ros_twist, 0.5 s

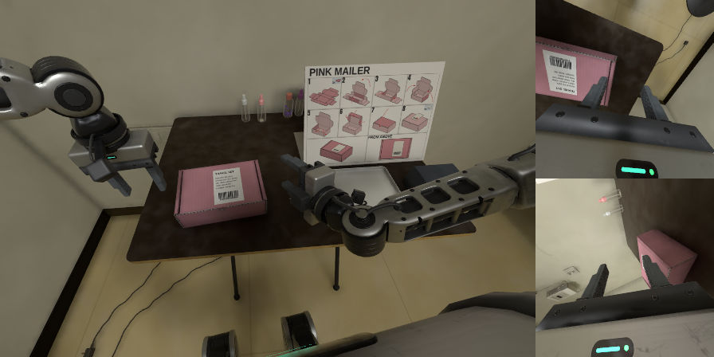R 413 -125 157, 91 30 -29, -30 0 -95, 60. L 424 180 172, 0 0 -100, 1 100 0, 60. Base. Head -12 50. Camera 115 -16 509, 63 -13 -77, -21 -98 0

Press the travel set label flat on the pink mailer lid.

finished: true
